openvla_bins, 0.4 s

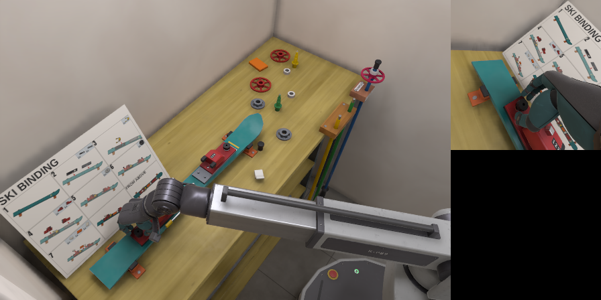R -248 230 1014, 0 62 79, -98 -14 11, 35, tips 15 22 122, 23 73 123, 6 72 123, -8 31 79, -18 32 70. Base. Camera 1019, 0 -61 -79

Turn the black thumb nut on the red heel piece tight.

128 128 127 129 65 47 62 128 134 128 128 125 128 128 121 128 128 128 128 128 128 128 128 128 128
